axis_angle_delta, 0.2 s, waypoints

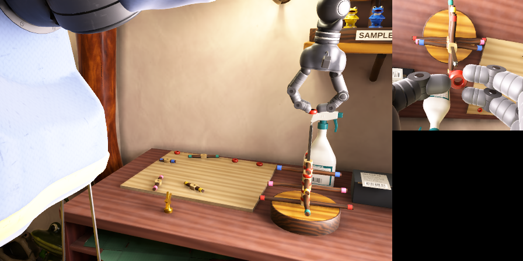R 656 -463 318, 4 11 -99, -16 98 10, 13, tips 0 -19 159, 15 15 161, -15 16 160. Base. Camera -331 -591 524, 87 42 -27, 43 -90 0

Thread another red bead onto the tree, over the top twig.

position: -0.4 -0.2 -0.6; rotation: 0.06 1.00 0.00 1.5; gripper: 0.9; thumb: 0.0 0.2 -0.1; index: 0.0 -0.2 -0.1; middle: 0.0 -0.2 -0.1
base: 0.0 0.0 0.0
